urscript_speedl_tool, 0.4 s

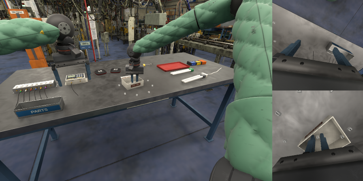R -9 374 725, 0 100 0, -100 0 -1, 18. L -271 240 496, 0 100 0, -83 0 -55, 110. Camera 393, 0 51 86, 100 0 0

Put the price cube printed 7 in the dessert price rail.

speedl(in_tool([0.001, 0.000, 0.000, 0.00, -0.02, 0.00]), a=5) # right
rq_move(232) # right
speedl(in_tool([0.000, 0.000, 0.000, 0.00, 0.00, 0.00]), a=5) # left
rq_move(0) # left
